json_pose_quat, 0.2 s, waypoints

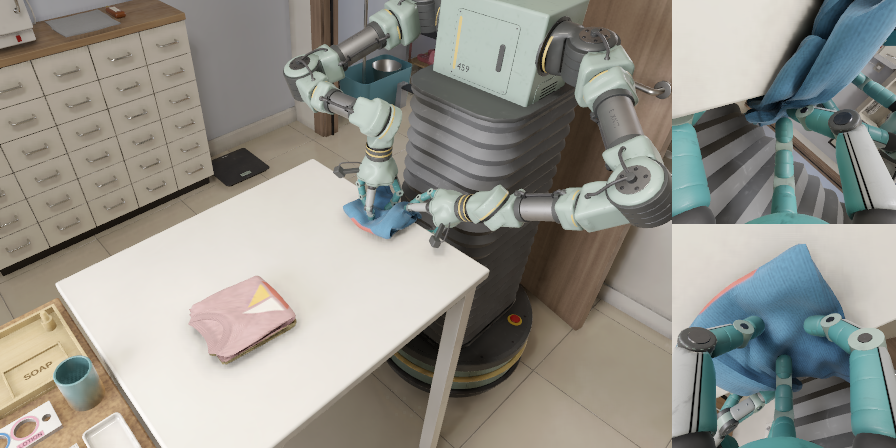R 401 -28 863, 0 0 -100, -88 -47 0, 44, tips 0 -29 146, 26 15 147, -26 15 147. L 335 34 861, 4 -87 -50, 88 -21 44, 39, tips 0 12 147, 51 -30 147, -10 -6 147. Base. Camera 1125 642 1642, -51 -57 -65, -75 67 0
{"right": {"position": [0.401, -0.028, 0.863], "rotation": [0.000, -0.857, 0.516, -0.002], "gripper": 0.044, "thumb": [0.000, -0.029, 0.146], "index": [0.026, 0.015, 0.147], "middle": [-0.026, 0.015, 0.147]}, "left": {"position": [0.335, 0.034, 0.861], "rotation": [0.440, 0.739, 0.450, -0.239], "gripper": 0.039, "thumb": [0.000, 0.012, 0.147], "index": [0.051, -0.030, 0.147], "middle": [-0.010, -0.006, 0.147]}, "base": [0.000, 0.000, 0.000]}

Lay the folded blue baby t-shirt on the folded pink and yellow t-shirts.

{"right": {"position": [0.401, -0.029, 0.861], "rotation": [-0.002, -0.856, 0.517, 0.001], "gripper": 0.046, "thumb": [0.000, -0.029, 0.147], "index": [0.027, 0.016, 0.147], "middle": [-0.026, 0.016, 0.147]}, "left": {"position": [0.335, 0.027, 0.860]}}
